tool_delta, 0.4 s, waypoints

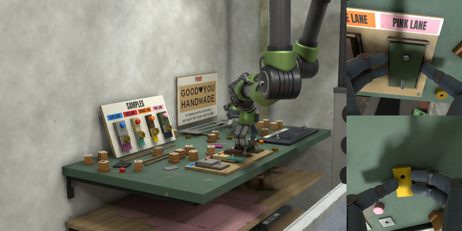R 281 431 2165, 2 100 2, 74 -2 67, 17, tips 0 -17 129, 12 17 131, -12 17 131. L 270 410 1814, -4 100 -1, 57 3 82, 51, tips 0 35 132, 12 -33 133, -12 -34 133. Base. Camera 435, 0 16 99, 100 1 0

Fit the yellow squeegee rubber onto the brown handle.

R500501455500500500485t500506497i500495498m500495497 L542508450499500537503t500501501i500498502m500498502 B500500500
